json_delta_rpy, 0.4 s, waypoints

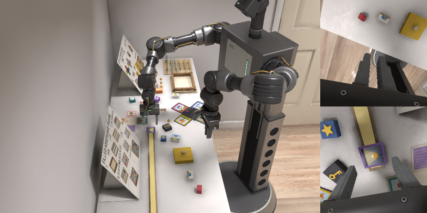R 548 -193 73, 0 0 -100, 93 -36 0, 64. L 439 261 312, 0 0 -100, -18 -98 0, 13. Base. Camera 1057 1218 1321, -30 -74 -60, -92 39 -2

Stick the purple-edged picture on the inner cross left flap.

{"right": {"position": {"x": 0.4, "y": 0.9, "z": -45.6}, "rotation": {"roll": 0.1, "pitch": -0.1, "yaw": 0.0}}, "left": {"position": {"x": 0.4, "y": -0.5, "z": -0.1}, "rotation": {"roll": 0.1, "pitch": 0.0, "yaw": 0.0}}}
